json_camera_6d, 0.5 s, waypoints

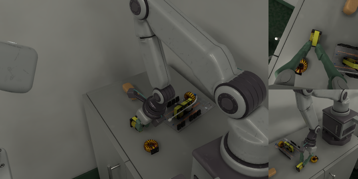R 28 117 959, -24 49 84, 77 -42 47, 13. Camera 721, -6 -79 -61
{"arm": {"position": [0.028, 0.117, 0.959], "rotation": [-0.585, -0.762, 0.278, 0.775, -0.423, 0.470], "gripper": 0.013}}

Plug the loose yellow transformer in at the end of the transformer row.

{"arm": {"position": [0.047, 0.061, 0.929], "rotation": [-0.835, -0.484, 0.262, 0.526, -0.559, 0.641], "gripper": 0.000}}
